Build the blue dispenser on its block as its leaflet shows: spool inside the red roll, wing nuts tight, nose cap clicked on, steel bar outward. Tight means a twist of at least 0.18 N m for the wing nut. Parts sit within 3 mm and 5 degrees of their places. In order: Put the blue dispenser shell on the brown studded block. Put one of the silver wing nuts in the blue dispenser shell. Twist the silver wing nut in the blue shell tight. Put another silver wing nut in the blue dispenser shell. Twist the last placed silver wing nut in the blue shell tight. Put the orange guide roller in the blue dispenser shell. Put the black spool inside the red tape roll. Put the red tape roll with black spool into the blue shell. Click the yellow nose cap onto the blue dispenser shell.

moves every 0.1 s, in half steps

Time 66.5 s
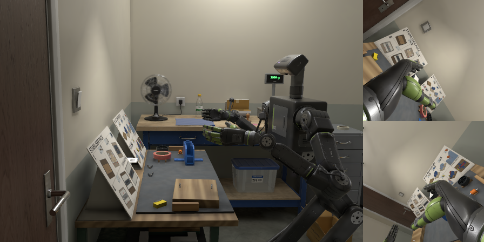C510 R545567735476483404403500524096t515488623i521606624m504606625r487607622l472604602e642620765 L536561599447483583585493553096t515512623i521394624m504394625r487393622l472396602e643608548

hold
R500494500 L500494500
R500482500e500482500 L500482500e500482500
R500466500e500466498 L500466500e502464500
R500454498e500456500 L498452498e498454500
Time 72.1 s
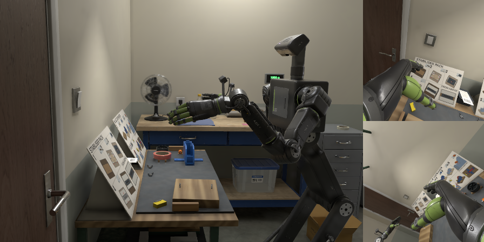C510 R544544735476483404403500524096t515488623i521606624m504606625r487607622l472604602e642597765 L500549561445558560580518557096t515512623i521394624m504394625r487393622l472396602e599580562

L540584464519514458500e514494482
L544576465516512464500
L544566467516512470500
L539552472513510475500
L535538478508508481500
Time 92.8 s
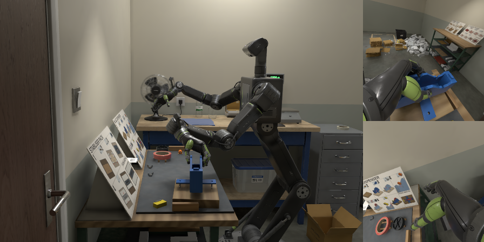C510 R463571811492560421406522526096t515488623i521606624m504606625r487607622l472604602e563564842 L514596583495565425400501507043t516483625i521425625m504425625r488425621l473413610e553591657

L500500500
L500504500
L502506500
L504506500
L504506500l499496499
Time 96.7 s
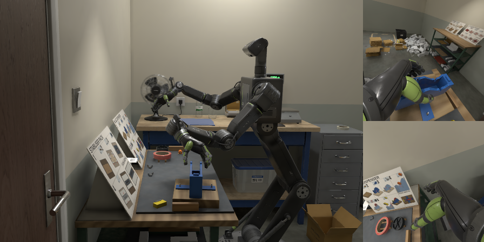C510 R463571811492560421406522526096t515488623i521606624m504606625r487607622l472604602e563564842 L514595584495565424400501507069t515495625i521411626m504411625r487411622l472409609e553591658

L504422512
L504432510e478480506
L502450504e478480514
L502474500e484486512
L502492498
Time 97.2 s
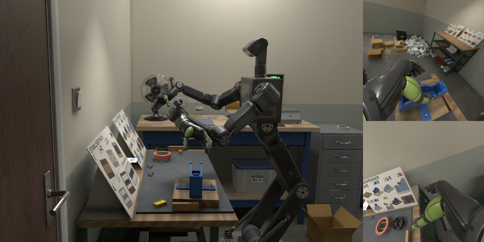C510 R463571811492560421406522526096t515488623i521606624m504606625r487607622l472604602e563564842 L514582586495565424400500507069t515495625i521411626m504411625r487411622l472409609e549587660

hold
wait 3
Li500499500m500501500
Lt500504500i499496500m499510498r500505499l501501500
Lt500510500i497490500m500531484r501525492l502517503
Lt500514499i495489499m501540464r502545470l506542492
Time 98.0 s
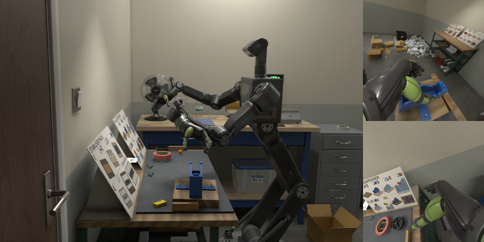C510 R463571811492560421406522526096t515488623i521606624m504606625r487607622l472604602e563564842 L514582586495565424400501507069t515499625i520407626m504424622r487419620l473413610e549587660

Lt500513498i495488498m502533454r503542455l507552468
Lr502523455l504533453
Lt500504499m501504484r501506476l501510460
Lm500501495l500499482
Lm500500498r500500498l500498495
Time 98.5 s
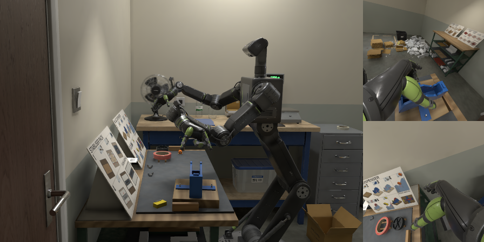C510 R463571811492560421406522526096t515488623i521606624m504606625r487607622l472604602e563564842 L514582586495565424400501507072t515512623i515394624m506456576r490460570l479461562e549587660

Lr500500498l501500498
Lr500500498
L494494506502504500500t500484502i500510502r500499497l500500498
L476486524508514500500t500483502i500511502
L456478540512524498500t500485501i500512501
L444474552514530496500t500489500i500511500
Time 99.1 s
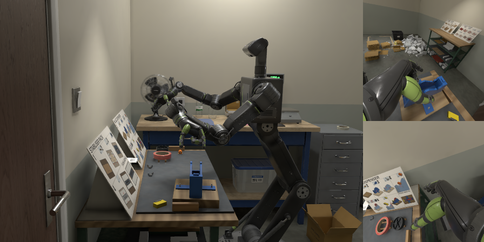C510 R463571811492560421406522526096t515488623i521606624m504606625r487607622l472604602e563564842 L508580591488569428401501517051t515497625i515406626m506456575r490459566l479461560e547585663

L438480556514532494500t500489500i500510500
L436492555514534494500t500487500i500511500e486482522
L434508557514534492500t500489500i500511500e492488510
L438522556514534490500t500491500i500511500e494494504
L436532555514534490500t500492500i500512500e494494506
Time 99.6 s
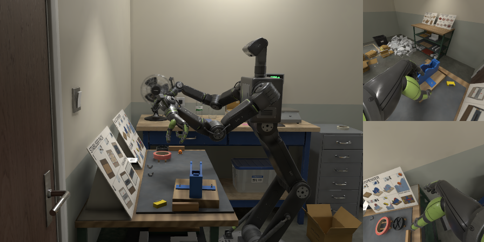C510 R463571811492560421406522526096t515488623i521606624m504606625r487607622l472604602e563564842 L490580608474579444412504547026t515481625i515423626m506456575r490459566l478461560e543581668

L436538555514534492500t500491500i500513500e494492502
L442542558514534492500t500490500i500509500e496494502
L447544562512534490500t501493498i501508498m500500499r500500499e498496506
L455542564512534488500t500497500i500504500m500500499r500501500e500500506
L465542568510534488500t501493498i501510498r500500499e502504506
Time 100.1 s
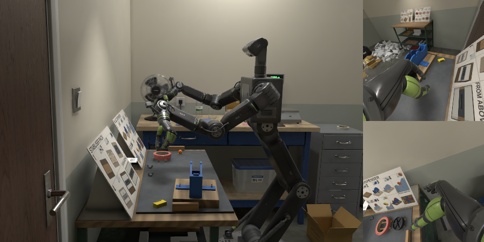C510 R463571811492560421406522526096t515488623i521606624m504606625r487607622l472604602e563564842 L473592625468587463431506572008t515469624i516437625m506457574r490460566l478461560e543580669

L475542572510536486500t501484495i502518494m500500497r500500497l501500497e506508504
L481542574510536486500t500498499i500503499m500500501r500499500l501500500e508510502
L485542574508534486500t499505502i499492502r500500501l500500501e506508504
L485544576508534486500m500500502e504504506
L485544576508534486500e500500506
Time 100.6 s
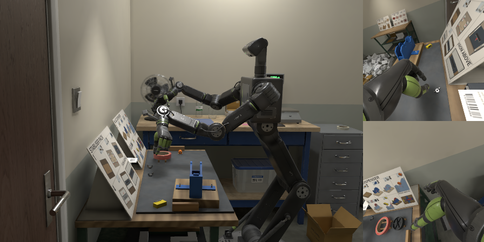C510 R463571811492560421406522526096t515488623i521606624m504606625r487607622l472604602e563564842 L467605647471593479459508591005t515467624i516439625m506456574r490460566l479461560e544583670

L485544576506534486500e496496504
L485546576504534484500e490488504
L485548576504534484500e486482508
L487542566502530486500e486480510
L492528548502522490500e486480510
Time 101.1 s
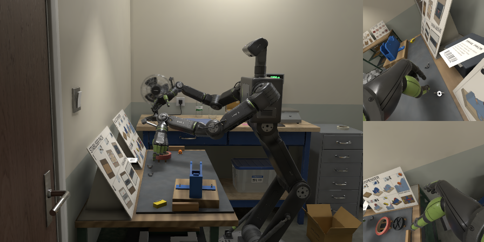C510 R463571811492560421406522526096t515488623i521606624m504606625r487607622l472604602e563564842 L463618668480597489490509599007t515469625i516438625m506456574r490460566l478461560e542580672

L496514528502512496500e490484506
L500506514502506498500e494488502
hold
L502498498
hold
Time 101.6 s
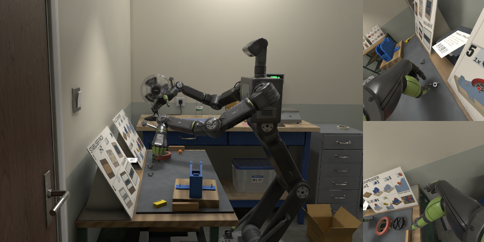C510 R463571811492560421406522526096t515488623i521606624m504606625r487607622l472604602e563564842 L462621673483598491497509600007t515469625i516438625m506456574r490460566l478461560e541578672

hold
L500502500500510500500
L498510500500518500500
L496518498502522500500
L496524496502522500500
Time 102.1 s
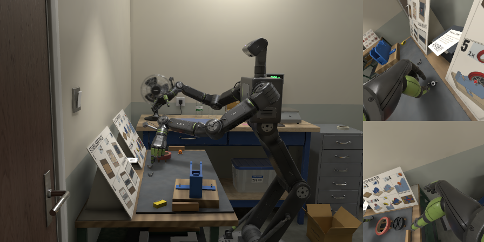C510 R463571811492560421406522526096t515488623i521606624m504606625r487607622l472604602e563564842 L461623673482598493508508599007t515469625i516438625m506456574r490460566l478461560e543580670

L498522498500516502500
L502516498
L502510498
hold
L502498500
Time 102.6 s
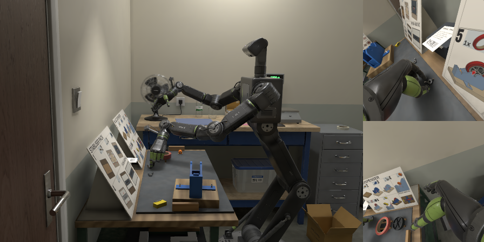C510 R463571811492560421406522526096t515488623i521606624m504606625r487607622l472604602e563564842 L460628673481598494515509599007t515469625i516438625m506456574r490460566l478461560e544582669

hold
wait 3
Lt500493500i500504500
hold
Li500505500
Lt500494499i500505500
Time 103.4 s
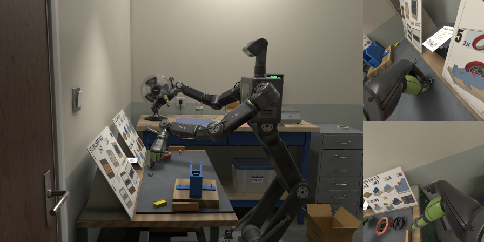C510 R463571811492560421406522526096t515488623i521606624m504606625r487607622l472604602e563564842 L460628673481598494515509599000t515462625i516442625m506457574r490460566l478461560e544582669

Lt500494499i501505500
Lt500495500i501505500
Lt500500499i500502500
Lt501496498i501506498m500500498r500500498l501500498
Li501506497m500500497r500500497
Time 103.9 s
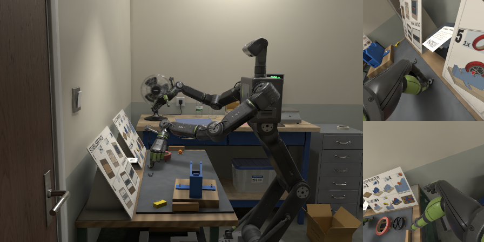C510 R463571811492560421406522526096t515488623i521606624m504606625r487607622l472604602e563564842 L460627673481598494515509599000t515460624i516446626m506456573r490460565l479461559e544582669

Lt501493498i501507498m500500497l501500497
Li501506498m500500497r500500497l500500497
L502492498m500500497r500500497
L502466498m500500497r500500497l500500498
L502434498m500500497r500499498l500499498
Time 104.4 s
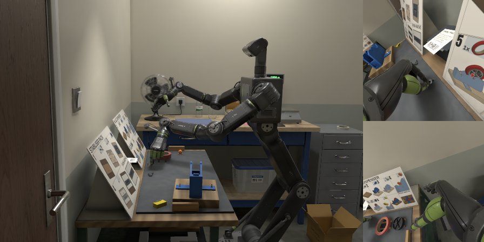C510 R463571811492560421406522526096t515488623i521606624m504606625r487607622l472604602e563564842 L460623673481598494515509599000t515460624i517446626m506456569r490460561l479461555e544582668

L502410498
L502398498e478466488
L502392496m500500499r500499499e474460490
L502396496500500498500e472456496
L502418498
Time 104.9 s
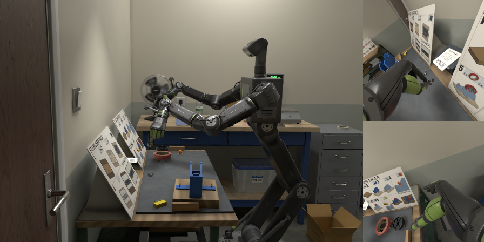C510 R463571811492560421406522526096t515488623i521606624m504606625r487607622l472604602e563564842 L460596673481598494515508599000t515460624i517446626m506456567r490458559l478460554e539574665

L502442498
L502470498
hold
hold
hold
hold
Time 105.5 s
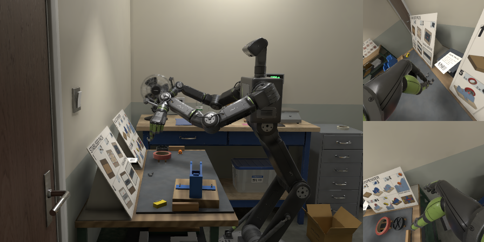C510 R463571811492560421406522526096t515488623i521606624m504606625r487607622l472604602e563564842 L460591673481598494515508599000t515460624i517446626m506456567r490458559l478460554e537571665

B497503504
B490511515
B480522531
B470532545
B464538553
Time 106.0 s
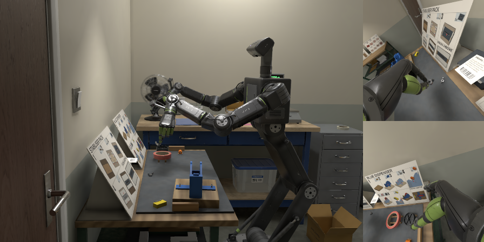C510 R465572785501560420404522516096t515488623i521606624m504606625r487607622l472604602e562564830 L477591647482598492504509600000t515460624i517446626m506456567r490458559l478460554e551571650

B462540556
B464538554
B470532545
B479523532
B490511516
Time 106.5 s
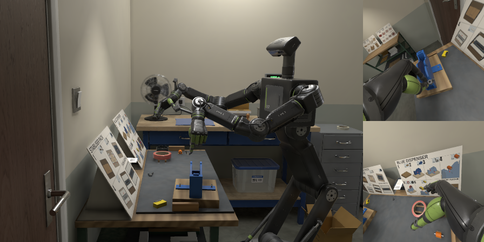C510 R477571743514561422402522500096t515488623i521606624m504606625r487607622l472604602e563564801 L511590609483598490488508599000t515460624i517446626m506456567r490458559l478460554e585570624

hold
hold
hold
hold
hold
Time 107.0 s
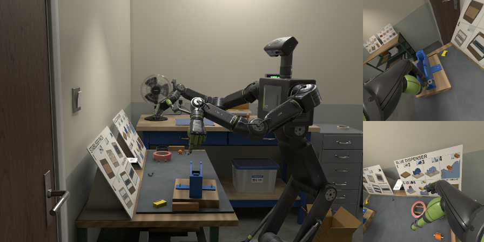C510 R475572744514560421403522500096t515488623i521606624m504606625r487607622l472604602e563564801 L509591611484598489488509599000t515460624i517446626m506456567r490458559l478460554e585571623

hold
hold
hold
hold
L514484496500512500500e511530520
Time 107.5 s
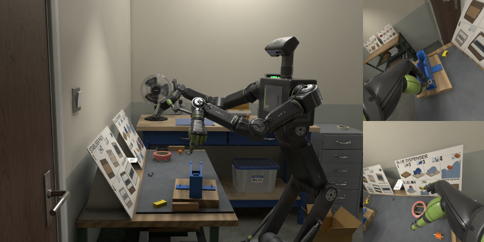C510 R475572744514560421403522500096t515488623i521606624m504606625r487607622l472604602e563564801 L510590610484598490489509599000t515460624i517446626m506456567r490458559l478460554e586571623

L531470488502524501500e522548517
L542466483502530501500e530544496
L545464480499534502500e533536480
L545474480498536499500e537532471
L545488482500536500500
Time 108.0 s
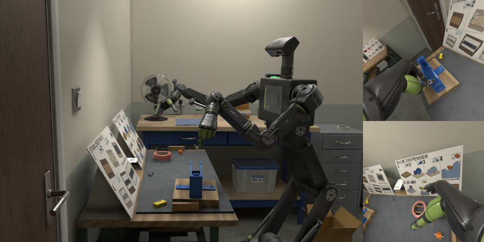C510 R476571744514560421402522500096t515488623i521606624m504606625r487607622l472604602e563564801 L520583606481598495520509598000t515460624i517446626m506456567r490458559l478460554e594582621

L543504481500536500500
L545516482500536500500
L545522482502536501500
L543526481502536501500
L535528479500536500500
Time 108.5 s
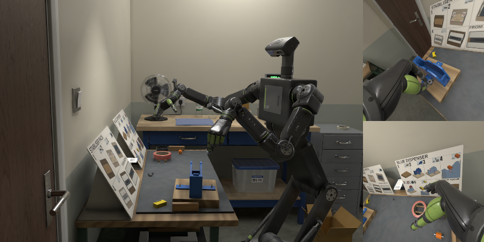C510 R476571744514560421402522500096t515488623i521606624m504606625r487607622l472604602e563564801 L531588602481598502552509585000t515460624i517446626m506456567r490458559l478460554e611591611

L526530474500536500500
L517530470502538501500
L509528467502538501500
L500528465502536501500
L495530461502536501500e534490468
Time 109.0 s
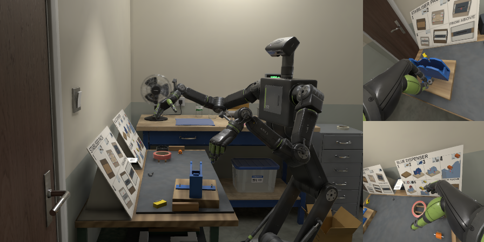C510 R476571744514560421402522500096t515488623i521606624m504606625r487607622l472604602e563564801 L533597593483598509578508562000t515460624i517446626m506456567r490458559l478460554e625594602

L493530460499536502500
L493528460499536502500
L493532460501536502500
L491532460501536502500
L491534460502536501500
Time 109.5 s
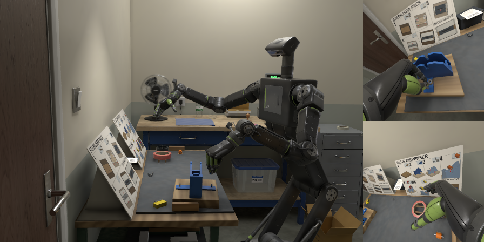C510 R476571744514560421402522500096t515488623i521606624m504606625r487607622l472604602e563564801 L530606583487598514595508531000t515460624i517446626m506456567r490458559l478460554e630590595

L492532464500536500500
L494524471499528502500
L497514480499516502500
L501506490499508502500
L503502497500504500500
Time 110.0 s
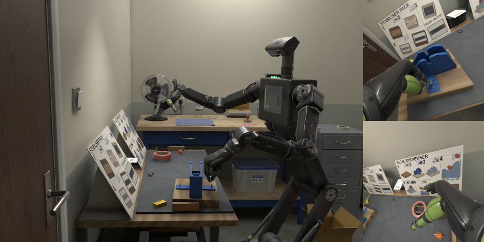C510 R475571744514560421402522500096t515488623i521606624m504606625r487607622l472604602e563564801 L529611577489598516599509513000t515460624i517446626m506456567r490458559l478460554e628586592

L502500499500502500500
hold
hold
L508502500
L513506499498500499500t502494498
L511504499
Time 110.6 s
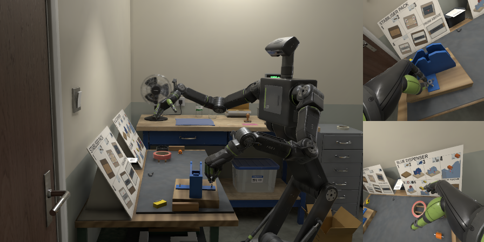C510 R475571744514560421402522500096t515488623i521606624m504606625r487607622l472604602e563564801 L530612577490598516599508512000t515460624i517446626m506456567r490458559l478460554e629587592

hold
L502498499
hold
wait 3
L504500501
L504502499499500502500
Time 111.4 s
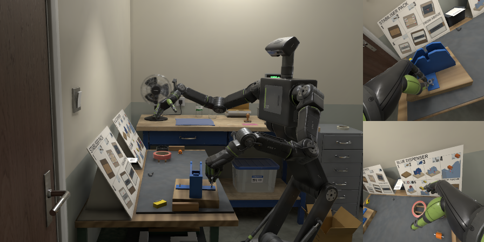C510 R475571744514560421402522500096t515488623i521606624m504606625r487607622l472604602e563564801 L530613577490598515599508512000t516460624i517446626m506456567r490458559l478460554e629587592

L502504499
L501506498
L502508501
L502508501
L502508501
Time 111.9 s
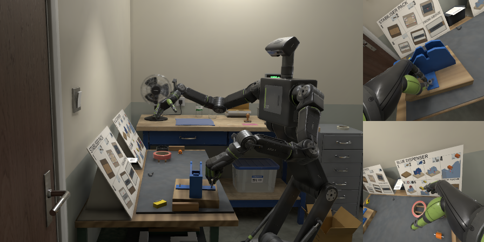C510 R475571744514560421402522500096t515488623i521606624m504606625r487607622l472604602e563564801 L530615577489598515599509512000t516460624i517446626m506456567r490458559l478460554e630588593

L502506501
L502506501
L502506499
L502506499
L502498501
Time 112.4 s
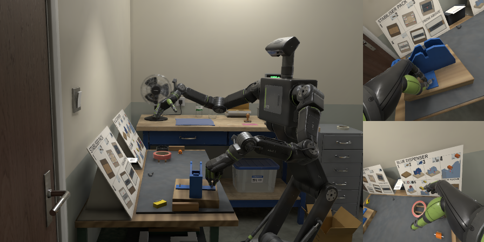C510 R476571744514560421402522500096t515488623i521606624m504606625r487607622l472604602e563564801 L530616577489598515599509512000t516460624i517446625m506456567r490458559l478460554e630588593

hold
hold
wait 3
Lt500494499i500504499
L502498499t500498500i500502500
Lt500501500i500499500
